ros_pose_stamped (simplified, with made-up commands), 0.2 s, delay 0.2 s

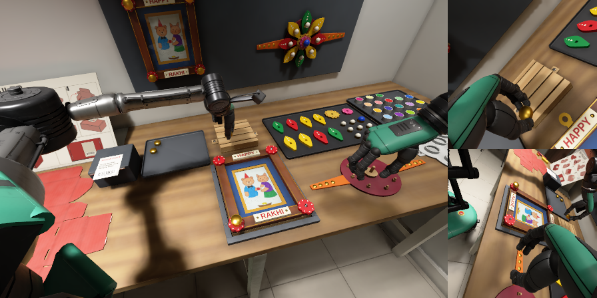R 545 -85 122, 0 0 -100, -40 91 0, 35, tips 15 22 124, 24 72 125, 7 72 125, -10 40 66, -21 39 60. L 581 309 92, 0 0 -100, -90 -43 0, 19, tips 15 -27 125, 24 -60 126, 6 -62 125, -10 -41 57, -22 -42 52. Base. Head 30 35. Camera 140 44 482, 62 41 -67, 49 -87 -7
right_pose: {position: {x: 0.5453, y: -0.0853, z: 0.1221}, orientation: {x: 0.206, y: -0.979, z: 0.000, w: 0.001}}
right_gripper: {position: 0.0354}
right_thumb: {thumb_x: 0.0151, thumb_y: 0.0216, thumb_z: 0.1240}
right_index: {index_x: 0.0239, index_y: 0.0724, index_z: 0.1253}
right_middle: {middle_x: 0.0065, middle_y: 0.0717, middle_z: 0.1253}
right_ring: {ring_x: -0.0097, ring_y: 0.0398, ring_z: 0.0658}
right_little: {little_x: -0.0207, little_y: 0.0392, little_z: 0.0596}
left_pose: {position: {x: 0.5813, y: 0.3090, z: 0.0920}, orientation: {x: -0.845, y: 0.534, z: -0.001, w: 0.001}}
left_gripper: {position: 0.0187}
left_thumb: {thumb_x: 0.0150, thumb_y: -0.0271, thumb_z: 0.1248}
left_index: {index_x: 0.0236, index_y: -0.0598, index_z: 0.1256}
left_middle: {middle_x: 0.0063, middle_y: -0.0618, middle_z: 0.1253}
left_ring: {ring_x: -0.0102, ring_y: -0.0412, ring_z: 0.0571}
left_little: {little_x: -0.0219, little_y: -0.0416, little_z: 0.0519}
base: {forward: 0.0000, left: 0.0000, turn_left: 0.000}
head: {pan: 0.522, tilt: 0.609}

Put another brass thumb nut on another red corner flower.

right_pose: {position: {x: 0.5453, y: -0.0856, z: 0.1218}, orientation: {x: 0.206, y: -0.979, z: 0.000, w: 0.001}}
right_thumb: {thumb_x: 0.0152, thumb_y: 0.0211, thumb_z: 0.1245}
right_index: {index_x: 0.0238, index_y: 0.0721, index_z: 0.1250}
right_middle: {middle_x: 0.0064, middle_y: 0.0711, middle_z: 0.1249}
right_ring: {ring_x: -0.0098, ring_y: 0.0398, ring_z: 0.0663}
right_little: {little_x: -0.0212, little_y: 0.0387, little_z: 0.0599}
left_pose: {position: {x: 0.6081, y: 0.1943, z: 0.0919}, orientation: {x: -0.973, y: 0.231, z: 0.001, w: 0.004}}
left_gripper: {position: 0.0038}
left_thumb: {thumb_x: 0.0155, thumb_y: -0.0362, thumb_z: 0.1226}
left_index: {index_x: 0.0228, index_y: -0.0551, index_z: 0.1245}
left_middle: {middle_x: 0.0061, middle_y: -0.0573, middle_z: 0.1242}
left_ring: {ring_x: -0.0102, ring_y: -0.0421, ring_z: 0.0563}
left_little: {little_x: -0.0216, little_y: -0.0417, little_z: 0.0513}
base: {forward: -0.0001, left: 0.0001, turn_left: 0.000}
head: {pan: 0.522, tilt: 0.608}
